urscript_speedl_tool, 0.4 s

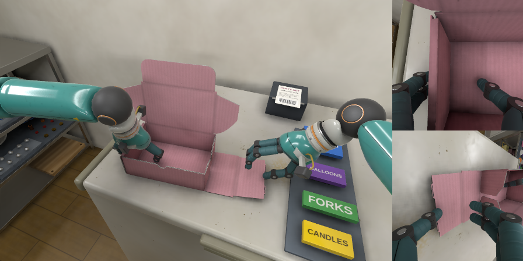R 155 438 343, -59 80 15, -77 -61 19, 45, tips 0 -34 146, 12 28 146, -12 28 146. L -150 467 411, 2 95 32, 96 7 -28, 65, tips 0 41 145, 12 -41 147, -12 -41 146. Base. Camera 1269, 0 68 74, 100 0 0

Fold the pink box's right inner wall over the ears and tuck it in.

speedl(in_tool([0.001, 0.085, -0.016, 0.00, 0.00, 0.00]), a=5) # right
rq_move(193) # right
set_thumb([0.000, 0.011, -0.002]) # right
set_index([0.000, 0.000, 0.000]) # right
set_middle([0.000, 0.000, 0.000]) # right
speedl(in_tool([0.000, 0.000, 0.000, 0.00, 0.00, 0.00]), a=5) # left
rq_move(100) # left
set_thumb([0.000, 0.000, 0.000]) # left
set_index([0.000, 0.000, 0.000]) # left
set_middle([0.000, 0.000, 0.000]) # left
set_base([0.000, 0.000, 0.000])
